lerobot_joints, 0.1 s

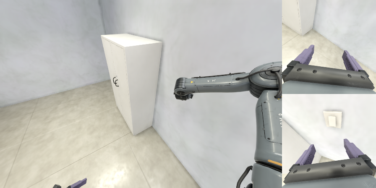R joints -28 124 3 101 -67 -33 12, 460 -700 1216, 25 -81 -53, -96 -29 0, 94. L joints 34 46 -46 95 -60 14 -133, 461 108 990, 2 -84 -55, -95 -19 26, 94. Torso joints 533. Base. Camera 226 -55 1679, 60 -50 -62, -64 -77 0
{"right_j1.pos": -28.0, "right_j2.pos": 124.2, "right_j3.pos": 3.2, "right_j4.pos": 101.1, "right_j5.pos": -67.1, "right_j6.pos": -33.1, "right_j7.pos": 12.3, "right_grip.pos": 100, "left_j1.pos": 33.6, "left_j2.pos": 45.8, "left_j3.pos": -46.0, "left_j4.pos": 94.7, "left_j5.pos": -60.3, "left_j6.pos": 13.5, "left_j7.pos": -133.2, "left_grip.pos": 100, "t1.pos": 532.7, "forward.pos": 0.0, "left.pos": 0.0, "turn_left.pos": 0.0}

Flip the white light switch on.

{"done": true}
